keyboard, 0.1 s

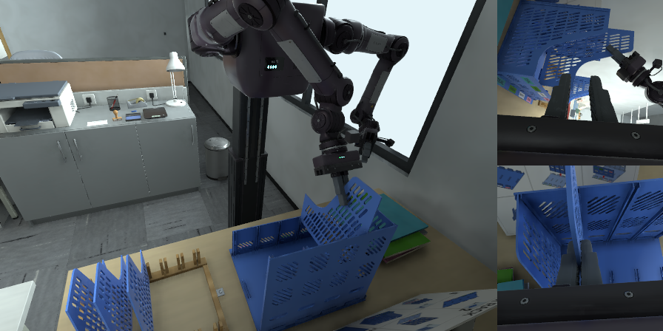R 259 406 504, 21 76 -61, -95 0 -32, 2. L 456 461 835, -39 14 -91, -6 -99 -13, 20. Base. Camera 728, 2 53 85, 100 -4 0

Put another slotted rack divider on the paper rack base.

R> f12 x2
